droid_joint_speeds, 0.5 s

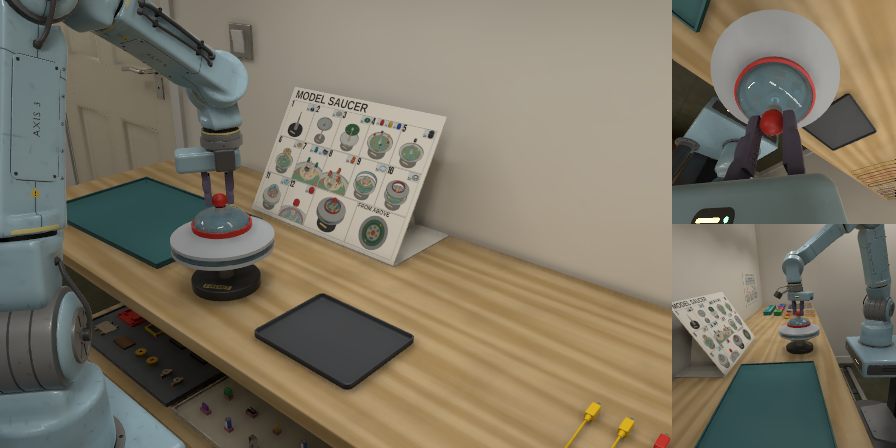R joints -50 17 -39 113 -4 63 110, 454 132 170, 0 0 -100, 85 -53 0, 24. Torso joints 431. Base. Camera -133 -666 552, 67 62 -41, 68 -74 0

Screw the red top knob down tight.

[-0.17, 0.02, -0.22, 0.03, 0.08, 0.01, 0.88, 1.00, 0.000, 0.000, 0.000, 0.000]
